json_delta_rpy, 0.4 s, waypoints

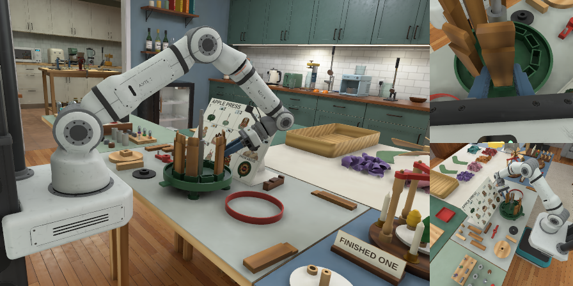R 514 -79 132, -68 47 -57, 57 82 0, 35. Base. Camera -151 -797 428, 63 73 -26, 77 -63 7

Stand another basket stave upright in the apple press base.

{"arm": {"position": {"x": -0.3, "y": 0.7, "z": -10.0}, "rotation": {"roll": -0.4, "pitch": -0.4, "yaw": 0.0}, "grip": 0.23}, "base": {"forward": 0.3, "left": 0.0, "turn_left": 0.0}}
